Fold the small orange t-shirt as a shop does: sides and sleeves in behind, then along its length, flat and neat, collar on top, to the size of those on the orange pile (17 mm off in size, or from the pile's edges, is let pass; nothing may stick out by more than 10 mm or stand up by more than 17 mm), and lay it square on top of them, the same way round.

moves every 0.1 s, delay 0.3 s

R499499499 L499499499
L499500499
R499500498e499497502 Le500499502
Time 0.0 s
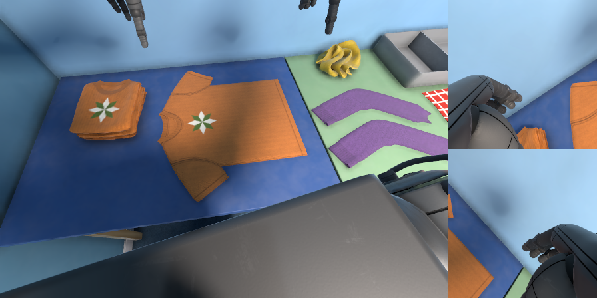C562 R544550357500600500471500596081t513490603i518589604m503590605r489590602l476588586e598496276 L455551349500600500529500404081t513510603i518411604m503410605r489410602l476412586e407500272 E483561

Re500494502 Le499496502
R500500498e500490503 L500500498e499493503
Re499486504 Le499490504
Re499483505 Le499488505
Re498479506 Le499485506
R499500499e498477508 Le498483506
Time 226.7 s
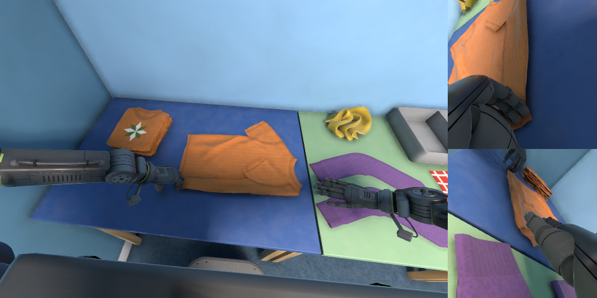C554 R586646301476596513414473543025t546587563i522620581m504629586r486619585l466603572e625557238 L451644315491600497409491460041t512487604i518434606m503435605r489434602l477432592e378558281 E505554

Lm500489502r500500499
Re499503496
R499498500e499503495 Lr500500499
R497492500e499501493 L500498499
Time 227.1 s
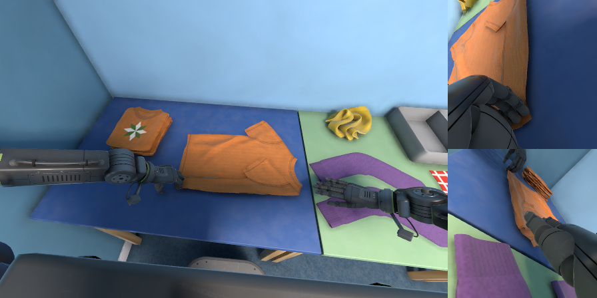C554 R586645301476596513414473543025t546587563i522620581m504629586r486619585l466603572e625558236 L451644315491600497409491460041t512487604i518434606m503435605r489434603l477432592e377558281 E505554

R494485502500501499500e500497492 L500493499
R492478504 L500488500499499501500m500490501
R490474505499502498500 L500484500500498501500
R488472507 L500482501500497500500m500501499
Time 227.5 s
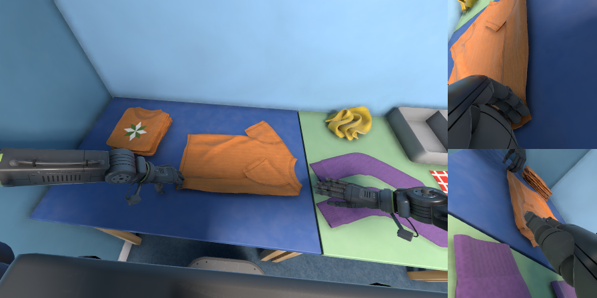C554 R586645301476596512414473543025t546587563i522620581m504629586r486619585l466603572e625558234 L451644315491600497409491460042t512487604i518434606m503432606r490434602l477432592e377557281 E505554

R486473508499503498500 L500482501500496500500m500508499
R484476511 L500483504500495500500m500509499
R483480513499504498500 L500484506500494500500
R481482517499505498500 L501484510500492499500
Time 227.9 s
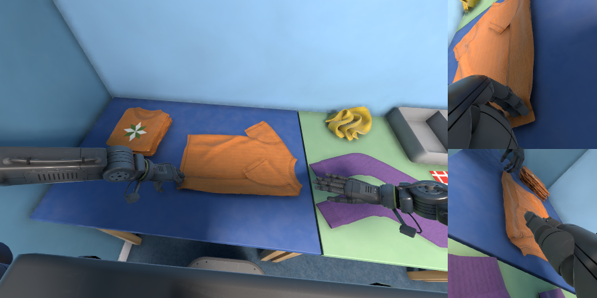C554 R583637302478597512414475545025t546587563i522620581m504629586r486619585l466603572e625555232 L451640315491599496410490458045t512487604i518434606m503426606r490434602l477432592e376556279 E505554

R480484521499507498500 L502484513500490499500
R479485526499508498500 L503484517501488499500m500501500
R478485530499509498500 L504484520501487499500
R476486535499510498500 L505484523501486499500
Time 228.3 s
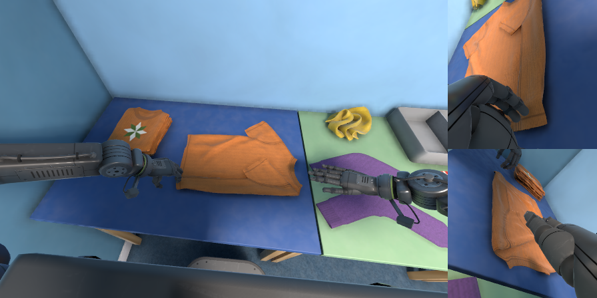C554 R578631307481597511416478549025t546587563i522620581m504629586r486619585l466603572e625555233 L452635317491600495413490452041t512487604i518434606m503434605r490434602l477432592e376555278 E505554

R475487538499511498500 L505485526501484498500
R475488541499513498500r500499500 L505487528502483498500
R475489543499513498500r500502497 L505488529502483498500
R475491544499514498500 L506490529502483499500
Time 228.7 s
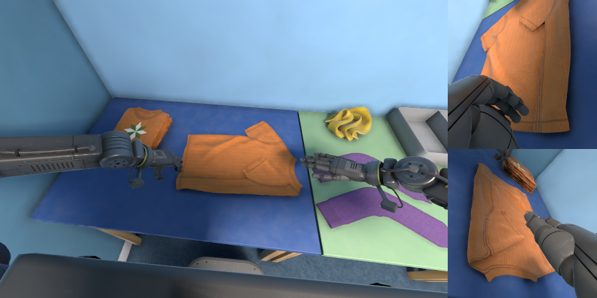C554 R571627316484598511420480557025t546587563i522620581m504629586r486619585l466603572e624560238 L453630323493600495420491440041t512487604i518434606m503434605r490434602l477432592e377554281 E505554

R475493544499514498500r499504495 L506492528502483499500e511499517
R476495541499513498500 L505495526502484499500
R476496538500511498500e477544529 L504497523502485499500
R478497536499511498500e463570521 L504498522501486499500
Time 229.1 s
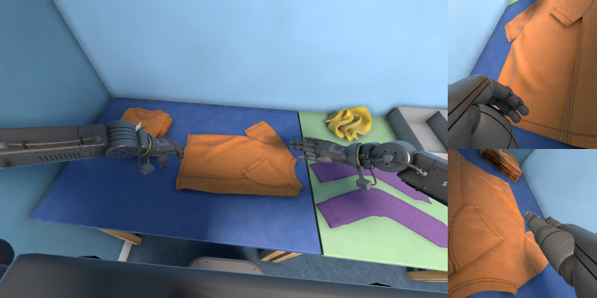C555 R564624329488599511428483567025t546587563i522620581m504629586r486619586l466603572e621567248 L455627332496600495432493427041t512487604i518434606m503434605r490434602l477432592e380554284 E505554

R480499536499512498500e448587518 L504499522501486499500
R483502536498514499500e437585519 L505500523502485499500
R484504536497515499500e433572523 L504501524502485500500
R483505535497515499500e432555527 L505501523502485500500
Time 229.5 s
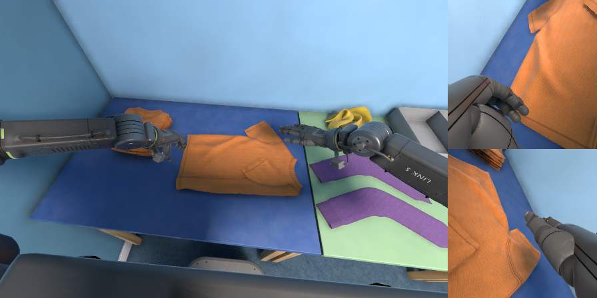C555 R556623342491599512435485575025t546587563i522620581m504629586r485619585l466603572e612583257 L456626339497600496445495417041t512487604i518434606m503434605r490434602l477432592e383555289 E505554

R482505535497514498500e434541530 L504501524502485500500
R481505535497513498500e437529531 L504501523502485499500
R481505535497512498500e440519531 L504502523502486499500
R482506534497511498500e444512529 L504503522501486499500
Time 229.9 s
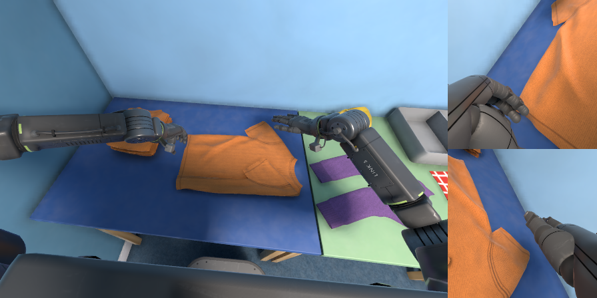C555 R551624353493599510447488584025t546587563i522620581m504629586r485619585l466603572e593603265 L458626347498600497458496409041t512487604i518434606m503434605r490434602l477432592e387556293 E505554

R483506533498511498500e447506528 L504504521501487500500
R484507531498510498500e451502526 L505504520501487500500
R484507529498510498500r500499500e454498524 L504504519502488500500
R485507527498509499500r500502497e457495522 L504505518502488500500
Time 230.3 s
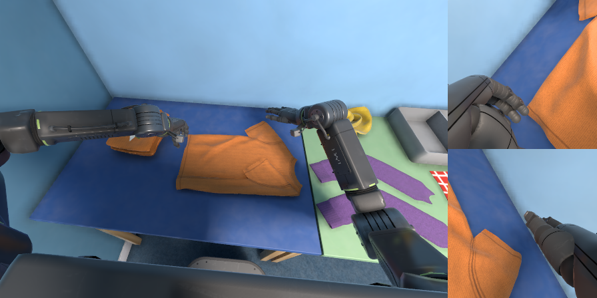C555 R546625364496600507458492591025t546587563i522620581m504629586r485619585l466603572e576608274 L459627354500600498472498404041t512487604i518434606m503434605r490434602l477432592e391558297 E505554

R486507526498509499500r500503496e461493521 L503506516501489500500
R488508524498508499500e465491519 L503506515501490500500
R490508522499507499500e472489518 L503505514501491500500
R493507517499504500500e481490514 L503504511501493500500
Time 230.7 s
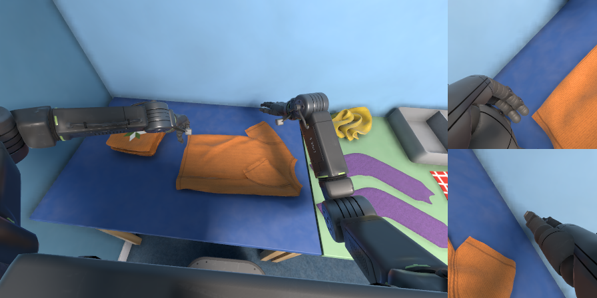C555 R542627374498600505468494595025t546587563i522620581m504629586r485618586l466603572e563607281 L461629360500600499485499401041t512487604i518434606m503434605r490434602l477432592e396560301 E505554

hold
R499502504
hold
Rr500499500
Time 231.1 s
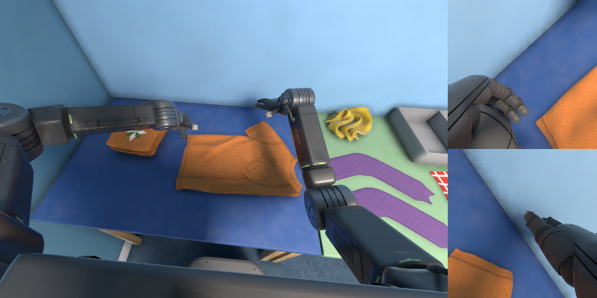C555 R539629380499600503475496597025t546587563i522620581m504629586r485619585l466603572e556604285 L461631365500600499494499400041t512487604i518434606m503434605r490434602l477432592e399561303 E505554

Rr500502497
hold
hold
hold
L501499499
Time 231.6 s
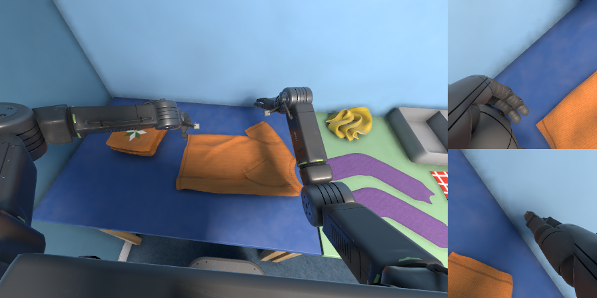C555 R539630381499600503475496597025t546587563i522620581m504629586r486619586l466603572e555604286 L462631365500600500495500400041t512487604i518434606m503434605r490434602l477432592e399561303 E505554

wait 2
Rt503499501i500499502r500502498
Rt516484510i499492509m500495505
Rt518460525i497482516m500484512r501494505l502498503
Rt499436537i496475519m499471517r503481514l505492508
Rt464424533i497477514m499471513r503475515l507491510
Rt451439518i498485508m500480507r502482510l507490509
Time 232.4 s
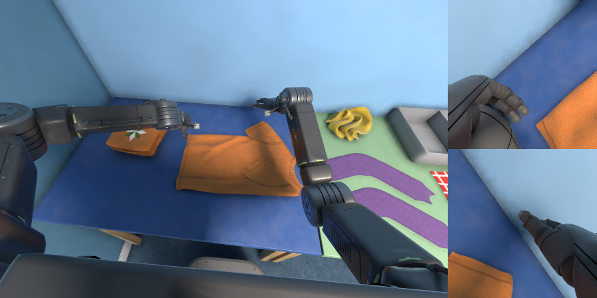C555 R539630381499600503475496597033t561573572i521613590m504623592r486619586l467603572e555604286 L462631365500600500495500400041t512487604i518434606m503434605r490434602l477432592e400561303 E505554

Rt465465504m500488502r501487505
Rt485483497m500494501l503495504
Rt492493498r501496501l501496503
R501498495t494506500i500495501m500493500r501493500l501494504
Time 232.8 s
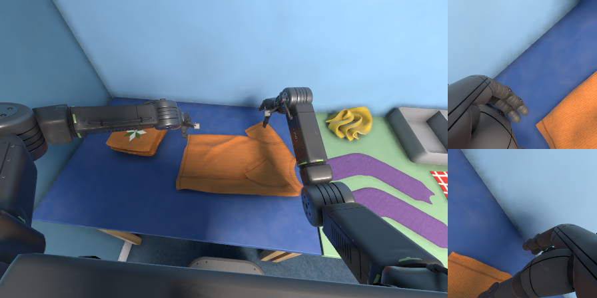C555 R539630381498600503475496597081t521496605i518589604m503593605r489594601l475592583e555604286 L462631365500600500495500400041t512487604i518434606m503434605r490434602l477432592e400561303 E505554

R502496488501499499500t496514501i500489501m500488500r500489500l501491505
R505493481502496499500t498514501i500487501m500488500r500488500l501491504e514510487
R508491474503493500500t500511500i500489500m500488500r500488500l501490504e524512482
R511490469504491501500t500510500i500489500m500488500r500488500l501491502e533511478
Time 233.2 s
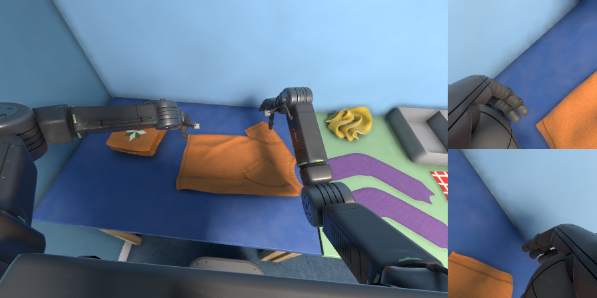C555 R539629380499600503475496597073t513498605i518583605m503584605r490584602l476584588e556604285 L462631365500600500495500400041t512487604i518434606m503434605r490434602l477432592e400561303 E505554

R513489465504489502500t500510500i500489500m500488500r500488500l500491501e535511475
R514488463504488502500t500504500i500496500m500495500r500495500
R514487461504487502500t500503500i500495500m500495500r500495500l500495500
R515487460504487502500t500503500m500499500l500496500
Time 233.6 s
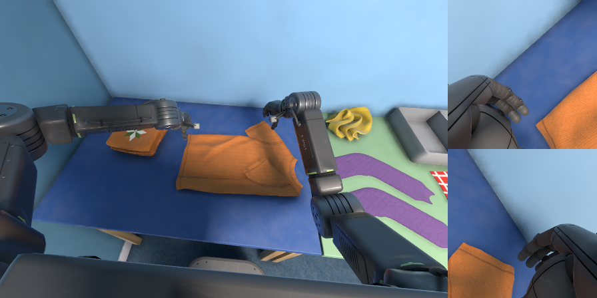C555 R541627373498600508468492594045t513511605i518568606m503569605r489569602l477572592e564608278 L462631365500600500495500400041t512487604i518434606m503434605r490434602l477432592e400561303 E505554

R515487460504487502500t501516497i500490499m500495499e535505471
R515488461504487502500t500502500i500498500m500499500e538500472
R514488464503488502500t500497500i500501500e540496473
R513489467503489503500i500504500e539493476
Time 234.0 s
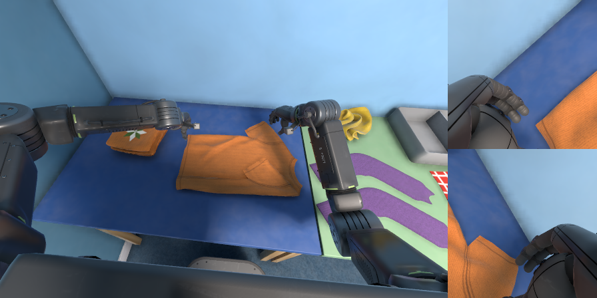C555 R545623361495599512456487589033t513518605i518562605m503564605r490564602l477566592e573612269 L462631365500600500495500400041t512487604i518434606m503434605r490434602l477432592e400561303 E505554

R511490471502491503500e534492479
R508492477502493502500e525493484
hold
hold
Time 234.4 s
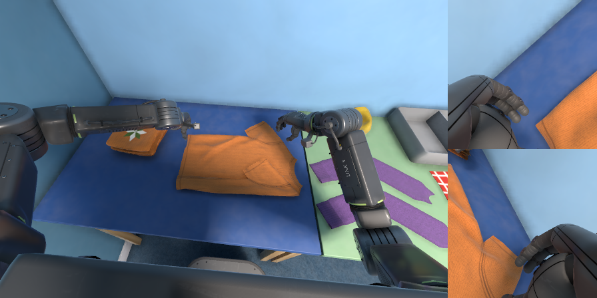C555 R549619351491599515446483582036t513515605i518563605m503564605r490564602l477566592e584610261 L462631365500600500495500400041t512487604i518434606m503434605r490434602l477432592e399561303 E505554

R501499497
hold
hold
hold
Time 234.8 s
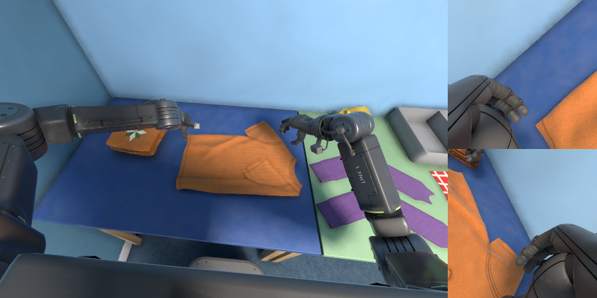C555 R550618348490598515443482580036t513515605i518564605m503564605r490564602l477566592e588609258 L462631365500600500495500400041t512487604i518434606m503434605r490434602l477432592e399561303 E505554

hold
R501500499
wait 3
R500499499
R497497499501498500500
R489492501504493501500e502496505
R477484503509485501500e504492510
R463475504515477502500e508487515
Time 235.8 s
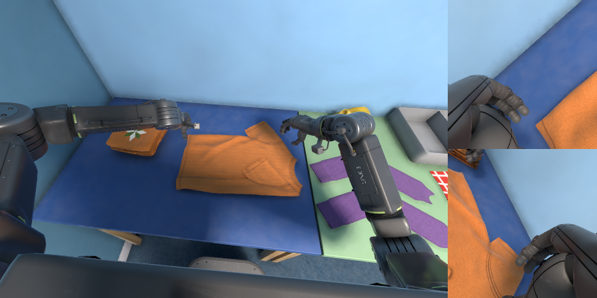C555 R551619348490598515443482580036t513515605i518564605m503564605r490564602l477566592e588609258 L462631365500600500495500400041t512487604i518434606m503434605r490434602l477432592e399561303 E505554

R449466504521469503500e510482520
R439458500527464504500e513477524
R432451495531460506500e516471527
R430447490535460509500e519465528
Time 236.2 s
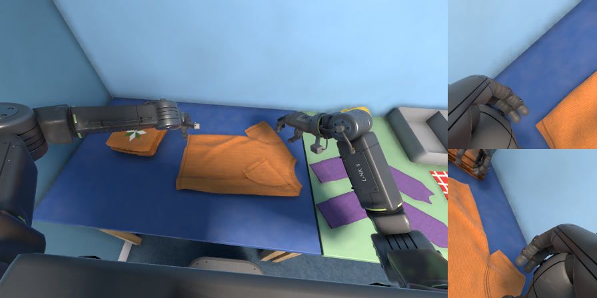C555 R543614349486596523432474568036t513515605i518564605m503564605r490564602l477566592e590606262 L462631365500600500495500400041t512487604i518434606m503434605r490434602l477432592e399561303 E505554

R433446486536462512500e520459528
R442447486536468514500e522454526
R456451490534477515500e523449523
R473458499530490514500e524446518
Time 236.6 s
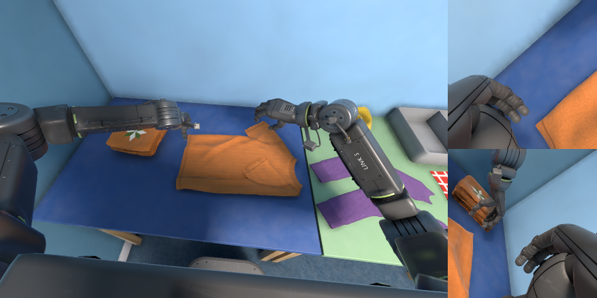C555 R522599349468584543414455524037t513515605i518564605m503564605r490564602l477566592e596597270 L462631365500600500495500400041t512487604i518434606m503434605r490434602l477432592e400561303 E505554

R490468510522503514500e522446514
R501478519508515514500e517450512
R507491525491523516500e511456512
R509504526476528516500e505461513
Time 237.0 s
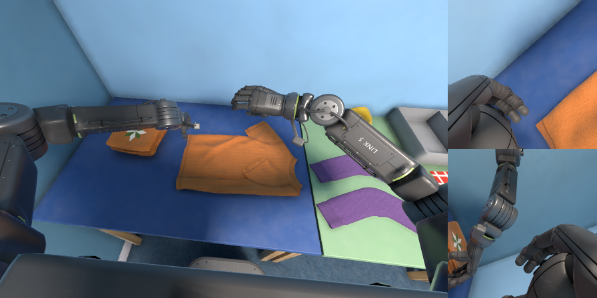C555 R507584347445560558420441485037t513515605i518564605m503564605r490564602l477566592e603581276 L462631365500600500495500400041t512487604i518434606m503434605r490434602l477432592e400561303 E505554

R513520525465532515500e502464513
R520536521458535511500e499466513
R528549515455537505500e499467511
R537557507455537499500
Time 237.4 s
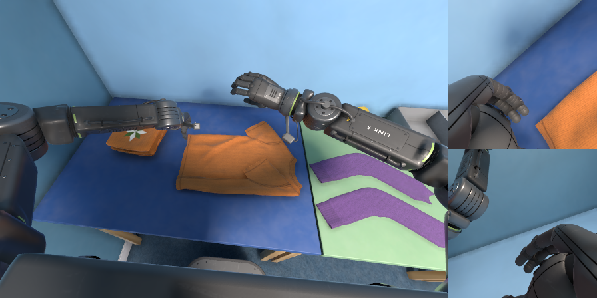C555 R509580355449555566430428506037t513515605i518564605m503564605r490564602l477566592e606568280 L462631365500600500495500400041t512487604i518434606m503434605r490434602l477432592e399561303 E505554

R543561497457535494500
R547559489460533490500
R547554482464529488500e497474506
R544545478469525488500e499476504
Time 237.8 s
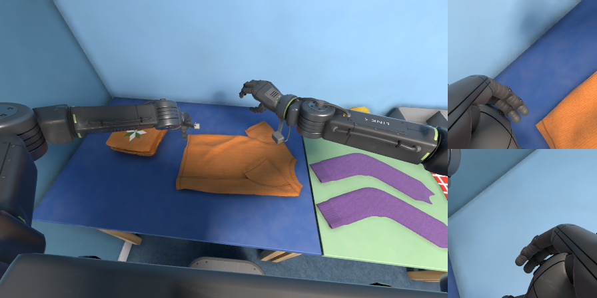C555 R518595360467580551448440560037t513515605i518564605m503564605r489564602l477566592e606558283 L462631365500600500495500400041t512487604i518434606m503434605r490434602l477432592e399561303 E505554

R538536477474521489500e498479504
R530526479480516491500
R520516484486511493500
R511508490492506496500
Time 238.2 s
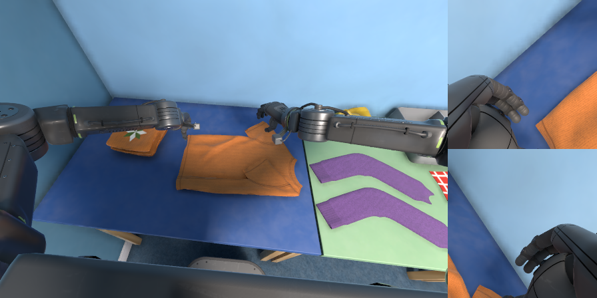C555 R533613354488596524466473590037t513515605i518564605m503564605r490564602l477566592e606551283 L462631365500600500495500400041t512487604i518434606m503434605r490434602l477432592e399562303 E505554

R504503495496503498500
hold
hold
hold
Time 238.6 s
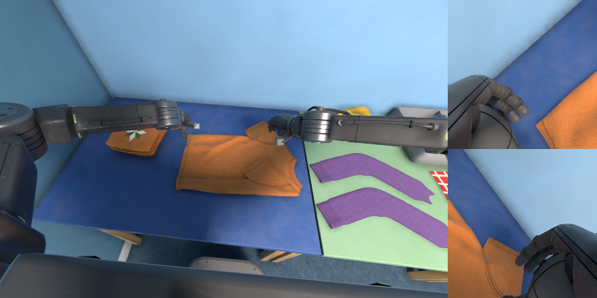C555 R540618349497599511476489597037t513515605i518564605m503564605r490564602l477566592e606549283 L462631365500600500495500400041t512487604i518434606m503434605r490434602l477432592e399561303 E505554

R500500505 Lt500498500i500502500m500502500r500501500
R499501511 Lt500495500i500506500m500505500r500505500l500503500
R499502518499500500500 Lm500505500
R498504522 Lt500496500l500503500
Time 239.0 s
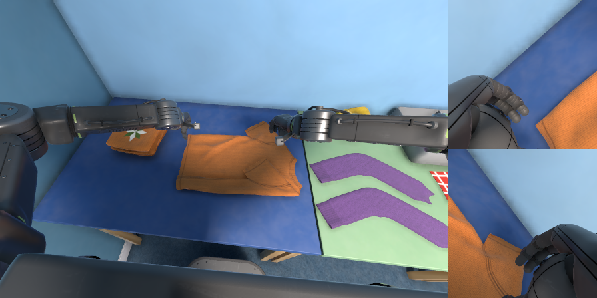C555 R540618349498600510477490597037t513515605i518564605m503564605r490564602l477566592e605549284 L462631365500600500495500400041t512487604i518434606m503434605r490434602l477432592e399561303 E505554

R498505525498500500500 Lt501491499i500505499m500503499l500503500
R498507527 Lt500499500i500501500m500501500l500500499
R498509528e480500519 L501501500i500499500l500502500
R499511529499500499500e478500519 L501503501m500499500
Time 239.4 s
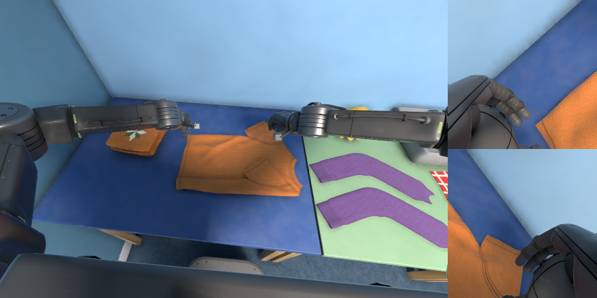C555 R539619354498600508477491597037t513515605i518564605m503564605r490564602l477566592e602549287 L462631365500600500495500400030t513482604i518440606m503440605r490439602l477435592e399561303 E505554

R499513529498500499500e477502518 L501505501
R499514529 L501507502
R499515528498500499500 L501508502
R499516527 L502509502
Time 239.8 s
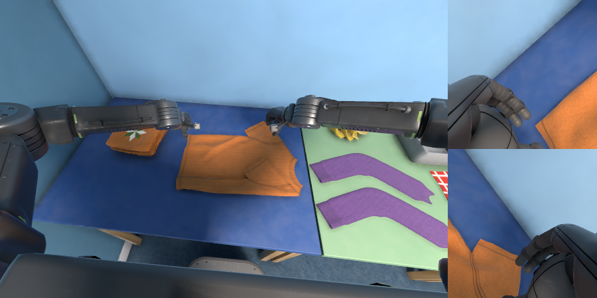C555 R539622363498600507477493597037t513515605i518564605m503564605r490564602l477566592e596549292 L462631366500600500495500400029t513481604i518440605m503440605r490439602l477437592e400562304 E505554

R499517525498500500500 L502509502
R499517524 L502510502
R499519522498500500500 L502510503
R499519520 L502510503
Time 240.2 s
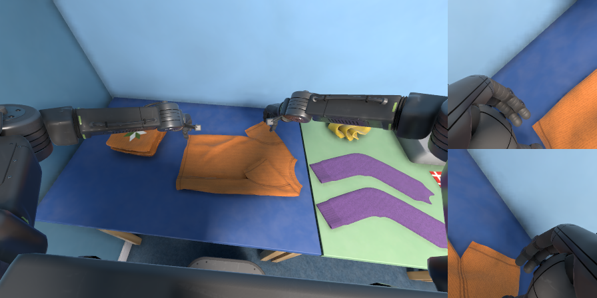C555 R539628372499600504477496597037t513515605i518564605m503564605r490564602l477566592e589552297 L462634366500600499496499400029t513482604i518440605m503440605r490439602l477438592e401563304 E505554

R499520517499501499500 L502509503
R499520515499501499500 L502508502
R499518512 L501507502
R500516510499500499500 L501507501
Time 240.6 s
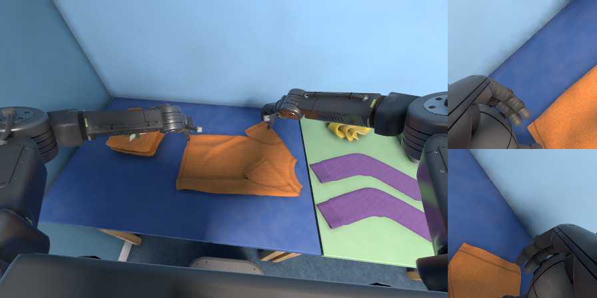C555 R539634379499600501476498597037t513515605i518564605m503564605r490564602l477566592e582556301 L463637367500600500495500400029t513482604i518440605m503440605r490439602l477438592e403565305 E505554

R500514506 L501507501
R500512503 L501508500
R500510500e491506502 L501508500
R500509499 L500509499
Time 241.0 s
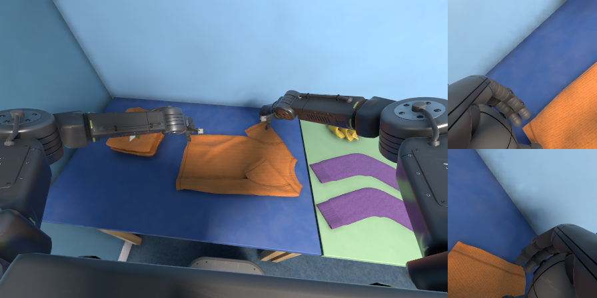C555 R538639383500600500477500597037t513515605i518564605m503564605r490564602l477566592e577561302 L463640368500600499495499400029t513482604i518440605m503440605r490439602l477438592e404567305 E505554

R500508499 L500509499
R500508499 L500509499
R500508499 L500509499
R500508499 L501508499
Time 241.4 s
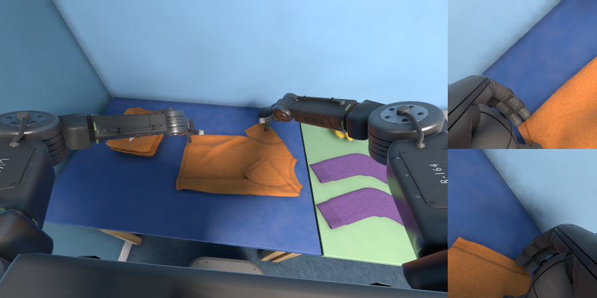C555 R538643384500600500477500597037t513515605i518564605m503564605r490564602l477566592e575563303 L463643369500600500495500400029t513482604i518440605m503440605r490439602l477438592e405568305 E505554

L500506499
hold
L500502499
Lm500500501
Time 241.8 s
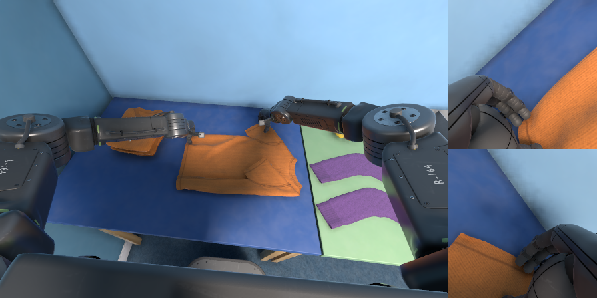C555 R538645384500600500477500597037t513515605i518564605m503564605r490564602l477566592e574564303 L463645369500600500495500400029t513482604i518440605m503440605r490439602l477438592e406570305 E505554

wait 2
R501501497t500506500i500495500m500495500r500495500l500494500 L500502498t500495500i500505500m500504500r500504500l500504500
R501501496 L500502497m500505500
R501501495m500495500r500495500l500495500 L500502496i500505500r500504500l500504500
R501501494t500505500i500495500m500495500r500495500l500495500 L499502496t500495500i500505500m500504500r500504500l500505500
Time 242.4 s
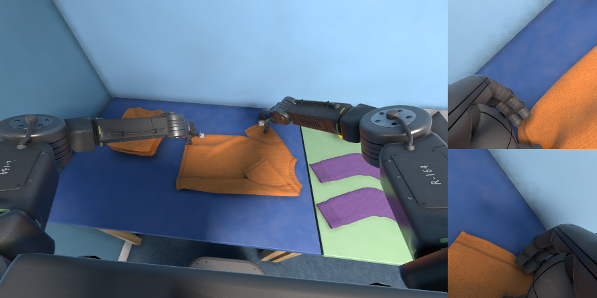C555 R539646384500600500477500597036t513515605i518564605m503564605r490564602l477565592e574565303 L463646369500600500495500400029t512482604i518440605m503441605r490439602l477438592e406570305 E505554

R501501494t500505500m500495500r500495500l500495500 L499502496i500505500m500504500r500504500l500505500
R501501494t500505500i500496500m500495500r500495500l500495500 L499502496t501496500i500506500m500504500r500504500l500506500
R501501494t500505500i500495500m500495500r500495500l500495500 L500502496t500495500i500506500m500504501r500504500l500506500
R502501495t500505500i500495500m500495500r500495500l500495500 L500502496t500495500i500506500m500504501r500504500l500506500
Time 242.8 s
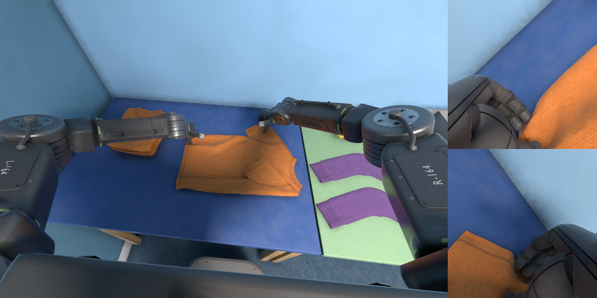C555 R539646384500600500477500597025t513521605i518558605m503557605r490557602l476558592e575564303 L463646368500600500495500400019t512478605i518446606m503446605r490444602l477444592e405570305 E505554

R502501494t500505500i500495500m500495500r500495500l500495500 L500502496t500495500i500507500m500505500r500504500l500506500
Rt500506500i500495500m500495500r500495500l501495500 L499502496t500494500i500507500m500505500r500504500l500506499
R501501494t500506500i500495500m500495500r500495500l501495500 L499502496t500493500i500508498m500505500r500504500l500506499
R501501494t500506500i500495500m500495500r500495500l500495500 L499502496t500493499i500507498m500505500r500504500l500506500
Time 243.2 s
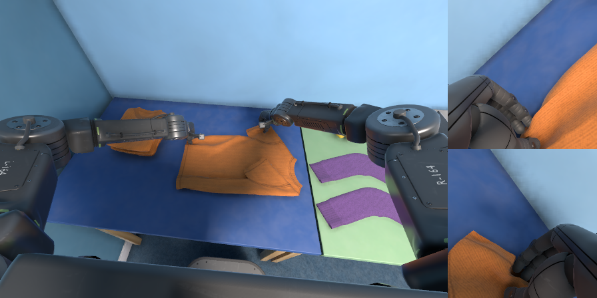C555 R539646382500600500477500597014t513526605i518553605m503551605r489551602l476551592e576564303 L463645368500600500495500400010t512474605i518453606m503451605r490449602l477451592e405570305 E505554

R501502494t500507500i500494500m500495500r500495500l500495500 Lt500492499m500505500r500505500
R501502494t500507500i500493500m500494500r500495500l500495500 Lt500497499m500506499r500505500
Rt500508499i500492499m500494500r500494500l500495500 Lt501489497i499506498m500503499r500507500
Rt500509498i500491497m500493499 Lt503474489i498514494m501507496
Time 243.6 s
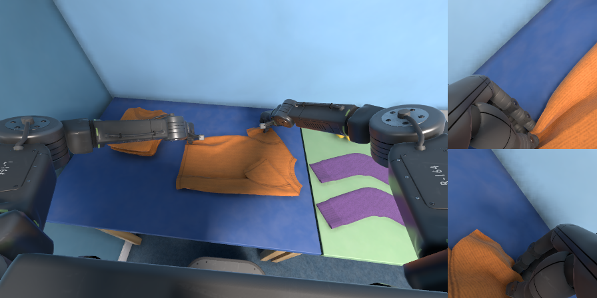C555 R539645381500600500477500597004t513531605i518548606m503546606r489545602l477545592e577563302 L463645367500600500495500400002t512471605i518457606m503456606r490454602l476458592e405570305 E505554

Rt502520493i499488496m501494497 Lt505461479i497521489m501510494
Rt504536483i497481491m501489494 Lt506458475i497524487m501511493
Rt507546473i496475487m502486492
R501502498
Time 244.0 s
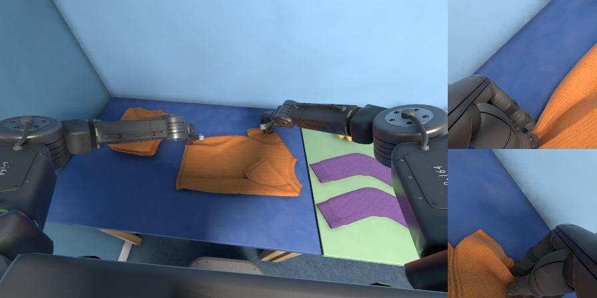C555 R539645380500600500477500597000t512532606i519544606m503543607r489539603l476540592e578563302 L463645367500600500495500400000t512470605i516457606m504458606r489461602l476460592e405570305 E505554

Rm503487493
hold
L500502499
hold
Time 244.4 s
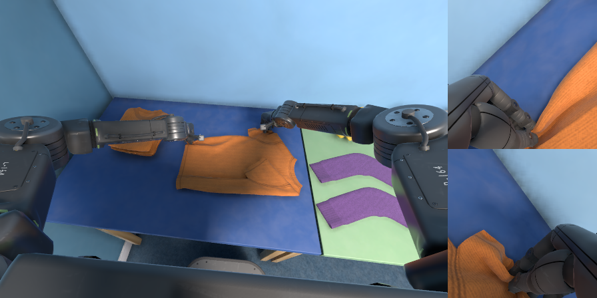C554 R539645380500600500477500597000t512535606i519544606m502542606r489538602l476540592e578563302 L463645367500600500495500400000t513469605i518457606m503458605r489462602l476460592e404570305 E505554

hold
R500497497m501486492 L500501499e502498502
R500491496501501501500 L500499498e501497502
R500485494502502501500 L500496498501500500500
R500479492503503501500 L500494497
R500476489503504501500 L499492497502500500500
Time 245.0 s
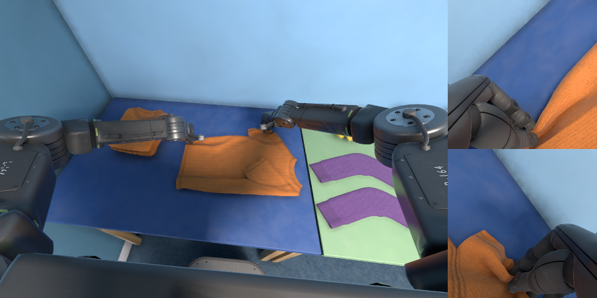C555 R540645380500600500477500597000t512535606i519544606m503543607r489538602l476540592e579562302 L463645366500600500495500400000t513469605i518457606m503458605r489462602l476460592e405569305 E505554

R500474486503504501500e516483494 L499491496
R500473484503505501500e518485492 L500490496502500500500
R500473481503505501500e519486491 L500491496502500500500
R500474479504506500500e520489489 L500491495503500500500
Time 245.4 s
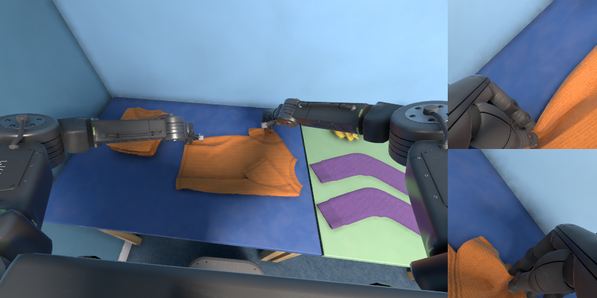C555 R539638377499600503481497598000t512535606i519544606m503543607r489538602l476540592e584558299 L463643365500600501495501400000t513469605i518457606m503457606r489462602l476460592e403568304 E505554

R501475476504506500500 L500491494503500500500
R500478475505507500500 L500491493503500500500
R500481474504507501500 L500492493503500500500
R499485473504507501500 L500493493504500500500
